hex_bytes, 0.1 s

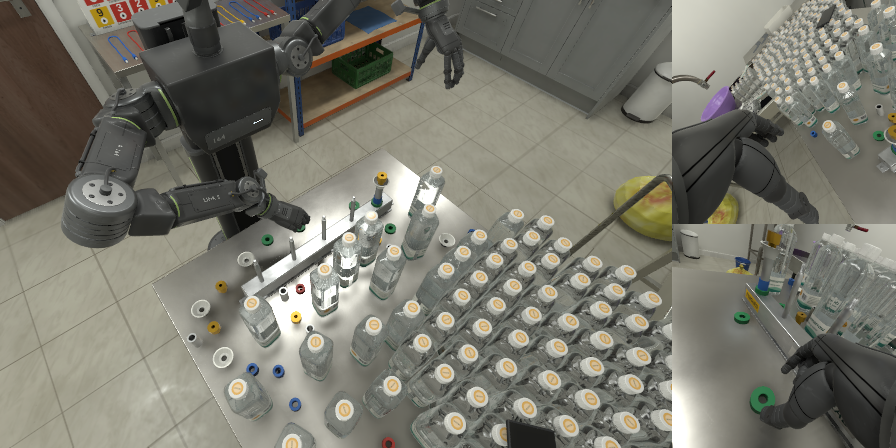R -91 764 545, 9 94 34, 96 0 -27, 29, tips 13 11 105, 13 68 106, 5 37 63, -8 34 56, -18 33 50. L 244 439 742, 0 100 0, -63 0 77, 81, tips 13 10 103, 18 -89 104, 3 -90 105, -11 -90 102, -24 -88 86. Base. Camera 823, 2 82 57, 100 -3 0

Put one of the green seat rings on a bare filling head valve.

800800800800800800A37800800800800800800800800800800800800800800800800800800800800800000800800800800800800800800800800800800800800800800800800
